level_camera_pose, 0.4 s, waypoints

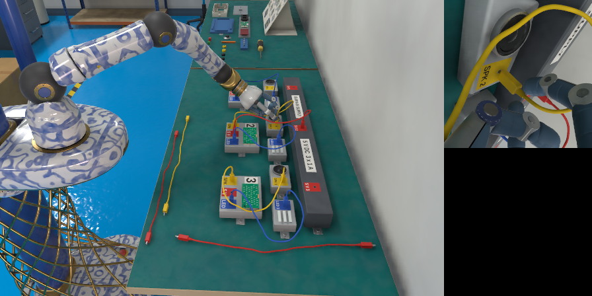R 179 710 1114, 77 59 -25, 57 -81 -17, 25, tips 0 29 102, 16 6 143, -15 6 143. Base. Camera 780, -1 61 80, 100 2 0
R545678529577559475557419483025t500500500i500500500m500500500 B500500500

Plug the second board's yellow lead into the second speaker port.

R545678529577559475557419483033t500500499i504505504m496505503
